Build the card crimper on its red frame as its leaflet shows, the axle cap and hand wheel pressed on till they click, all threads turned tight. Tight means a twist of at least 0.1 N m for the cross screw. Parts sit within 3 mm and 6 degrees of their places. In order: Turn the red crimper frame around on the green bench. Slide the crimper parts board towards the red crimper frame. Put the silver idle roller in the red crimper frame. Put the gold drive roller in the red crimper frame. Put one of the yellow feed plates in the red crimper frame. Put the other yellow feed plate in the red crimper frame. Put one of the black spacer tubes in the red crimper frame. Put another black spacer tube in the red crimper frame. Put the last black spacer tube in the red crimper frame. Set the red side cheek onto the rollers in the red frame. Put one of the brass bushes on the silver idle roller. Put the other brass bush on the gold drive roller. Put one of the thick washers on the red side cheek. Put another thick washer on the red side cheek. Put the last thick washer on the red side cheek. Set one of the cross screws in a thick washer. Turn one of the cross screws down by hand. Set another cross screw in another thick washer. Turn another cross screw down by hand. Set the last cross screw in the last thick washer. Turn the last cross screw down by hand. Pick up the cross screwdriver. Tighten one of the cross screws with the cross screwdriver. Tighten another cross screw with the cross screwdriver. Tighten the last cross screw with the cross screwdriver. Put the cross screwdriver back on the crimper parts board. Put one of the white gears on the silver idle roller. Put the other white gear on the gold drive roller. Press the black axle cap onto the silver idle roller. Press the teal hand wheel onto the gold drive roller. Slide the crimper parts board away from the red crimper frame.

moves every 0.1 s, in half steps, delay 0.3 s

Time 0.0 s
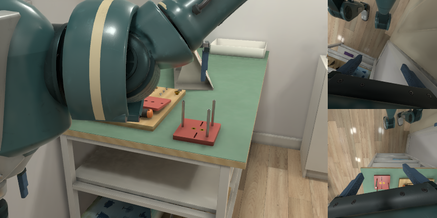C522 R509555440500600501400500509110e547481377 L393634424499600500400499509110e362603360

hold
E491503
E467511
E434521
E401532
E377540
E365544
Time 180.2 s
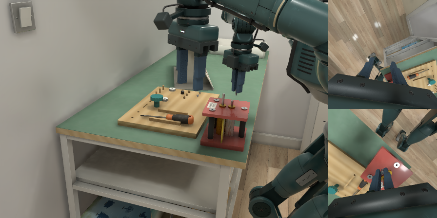C522 R561584498499600500562501421010e567528574 L514551412500600500445500584046e568517364

R504520489
hold
R500502500
hold
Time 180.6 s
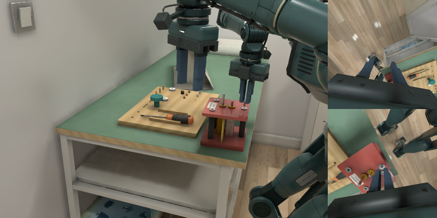C522 R564589488499600500582501442010e560531562 L514551412500600500445500584046e568517364

hold
R501500502
R502502504
R503502505
R503502505
R502504504
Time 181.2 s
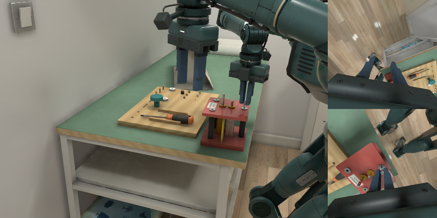C522 R564590488499600500581501442010e560531562 L514551412500600500445500584046e568517364

R501506502
R501506502
R501504502
R503504501
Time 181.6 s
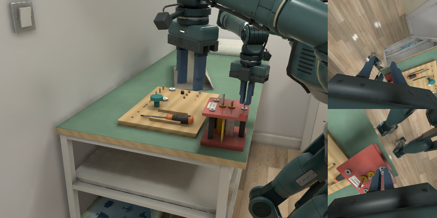C522 R565590489499600500581501442010e561532563 L514551412500600500445500584046e568517364

R502508499
R500510500
R500508500
R500496500
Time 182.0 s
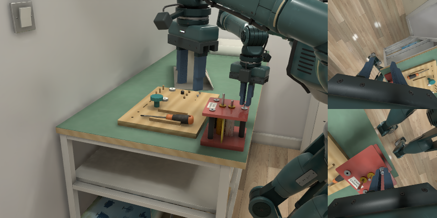C522 R565591489499600500581501442010e561532564 L514551412500600500445500584046e568517364

hold
hold
hold
hold
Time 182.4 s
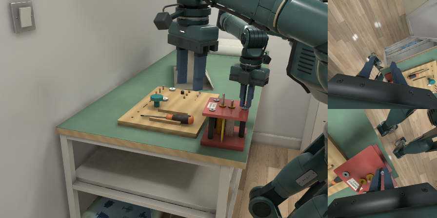C522 R565592489499600500581501442010e561533563 L514551412500600500445500584046e568517364

hold
R500498500
R500496500
hold
R500498500
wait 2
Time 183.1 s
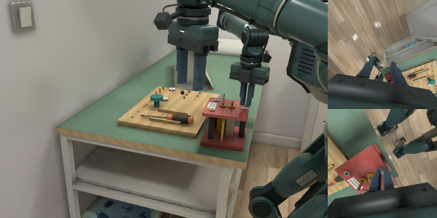C522 R565592489499600500581501442010e561532563 L514551412500600500445500584046e568517364

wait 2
R500502500
R500506500
R500508500
R500510500
R500508500
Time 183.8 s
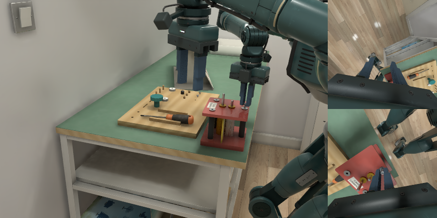C522 R565592489499600500581501442009e561532563 L514551412500600500445500584046e568517364

R500508500
R500508500
R500500500
hold
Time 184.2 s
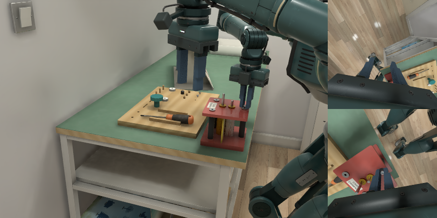C522 R565593489499600500581501442009e561533563 L514551412500600500445500584046e568517364

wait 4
R500500500500508500500
R500500500500546500500
R500500500499586498500
R500500500499606498500
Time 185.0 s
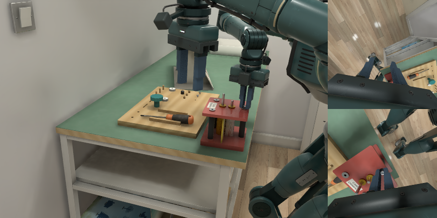C522 R565594489499600500581501441009e561534563 L514551412500600500445500584046e568517364

R500500500500610500500
R500500500498610501500
R498500501498612501500e503486501
R498500501500610500500
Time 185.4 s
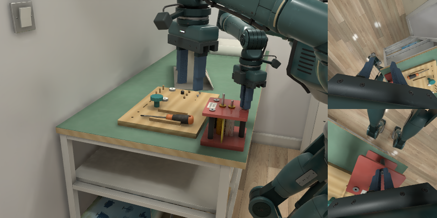C522 R565594489500600500530500405009e561533563 L514551412500600500445500584046e568517364

R498500501500612500500
R498500501500612500500
R499500503500610500500
R499500503500612500500
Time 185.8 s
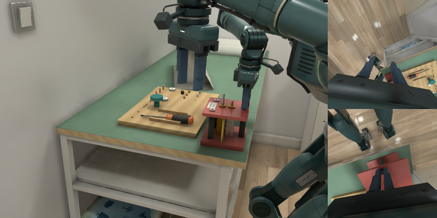C522 R565594489500600500450499413009e561531563 L514551412500600500445500584046e568517364

R499500503500612500500e503484501
R499500503500610500500
R501500502500610500500
R501500502502612499500
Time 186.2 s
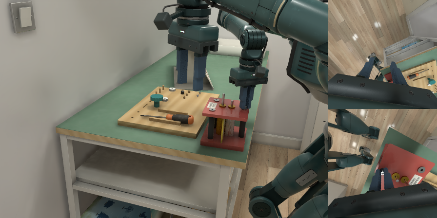C522 R565594489500600499402499479009e561530563 L514551412500600500445500584046e568517364

R501500502502610499500
R501500502500610500500
R501500502500610500500e504480498
R501500502500612500500
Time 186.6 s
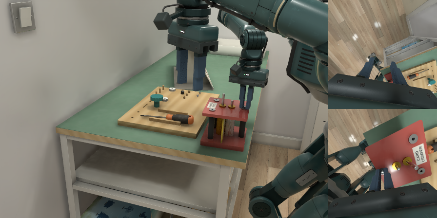C522 R565594489500600499419500558009e561527563 L514551412500600500445500584046e568517364

R501500502500612500500
R501500502500610500500
R503500501500610500500
R503500501500610500500
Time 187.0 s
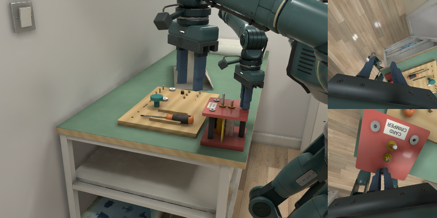C522 R565594489499600499488501599009e562524562 L514551412500600500445500584046e568517364

R503500501500596500510
R503500501499520498506e502492499
R501500502499436498500
R498500501500396500500
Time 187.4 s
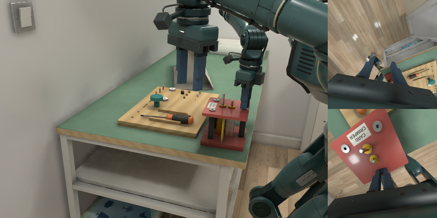C522 R565594489499600500564501577009e562522562 L514551412500600500445500584046e568517364

R499500498501390502500
R499500498500390500500
R500500500500388500500
R500500500500388500500
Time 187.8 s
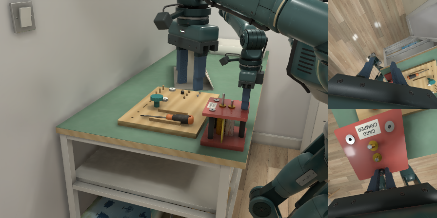C522 R565594489499600500525501597015e562522562 L514551412500600500445500584046e568517364

R500500500500388500500
R500500500500390500500
R500500500501390502500
R500500500501388502500e499504498
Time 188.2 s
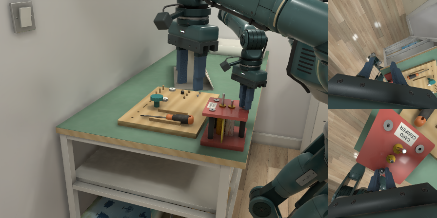C522 R565594489500600499445500583015e562526563 L514551412500600500445500584046e568517364

R500500500502388499500
R500500500502390499500
R500500500500390500500
R500500500500388500500
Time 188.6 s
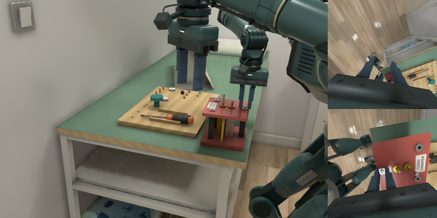C522 R565594489499600500401499515015e561528563 L514551412500600500445500584046e568517364

R500500500500390500500
R500500500500390500500
R500500500502390499500
R500500500502388499500e499502498
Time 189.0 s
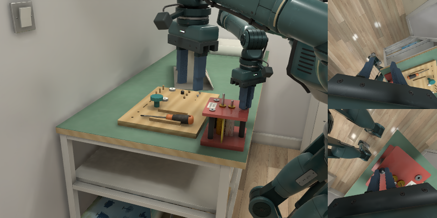C522 R565594489499600500422499437015e561530563 L514551412500600500445500584046e568517364

R499500498500390500500
R500500500500390500500
R500500500500388500500
R500500500500388500500
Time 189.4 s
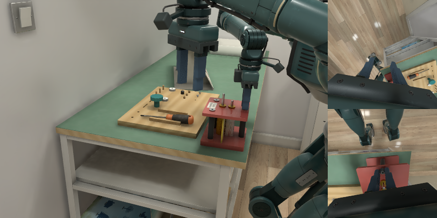C522 R565594489499600500494500400015e561532563 L514551412500600500445500584046e568517364

R500500500500406500485
R500500500500482500500
R500500500500564500500e501486497
R500500500500604500500
